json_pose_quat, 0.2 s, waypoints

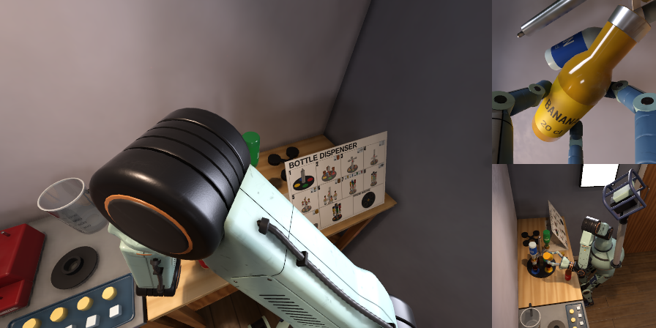R 444 199 290, 90 -40 17, 43 72 -55, 62, tips 0 -37 147, 33 23 147, -33 23 147. Base. Camera 46 179 712, 63 -26 -73, -39 -92 0
{"arm": {"position": [0.444, 0.199, 0.290], "rotation": [0.670, -0.053, 0.641, -0.370], "gripper": 0.062, "thumb": [0.000, -0.037, 0.147], "index": [0.033, 0.023, 0.147], "middle": [-0.033, 0.023, 0.147]}, "base": [0.000, 0.000, 0.000]}

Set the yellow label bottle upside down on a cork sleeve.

{"arm": {"position": [0.448, 0.158, 0.312], "rotation": [0.705, 0.091, 0.631, -0.312], "gripper": 0.048, "thumb": [0.000, -0.013, 0.139], "index": [0.024, 0.004, 0.143], "middle": [-0.024, 0.005, 0.143]}}
